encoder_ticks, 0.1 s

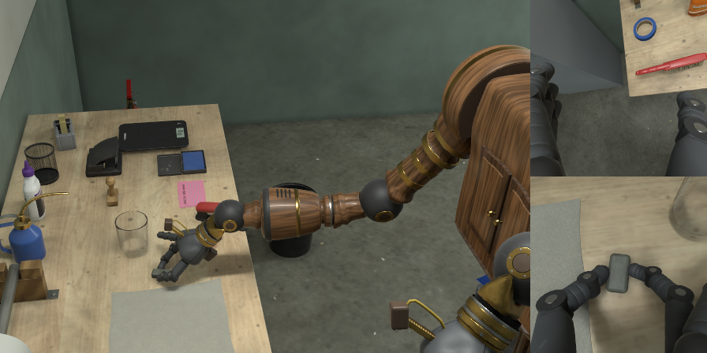R joints 20 19 65 -162 41 -94, 716 -427 19, 70 -9 -71, -8 -100 4, 18, tips 0 -19 144, 23 104 128, 0 17 146, -23 98 133. L joints 11 123 142 -103 59 -45, 466 381 476, 62 22 -76, -15 -91 -39, 126, tips 0 76 145, 23 -74 147, 0 -74 147, -23 -74 147. Torso joints 931. Camera 680 782 1105, -14 -82 -56, -99 16 2
2279,2259,2786,205,2517,974,18,0,-19,144,23,104,128,0,17,146,-23,98,133,2171,3449,3659,880,2725,1537,126,0,76,145,23,-74,147,0,-74,147,-23,-74,147,931

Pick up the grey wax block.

2260,2278,2846,213,2557,991,3,0,2,135,23,104,128,0,-16,129,-23,98,133,2174,3446,3661,880,2729,1537,126,0,76,145,23,-74,147,0,-74,147,-23,-74,147,931
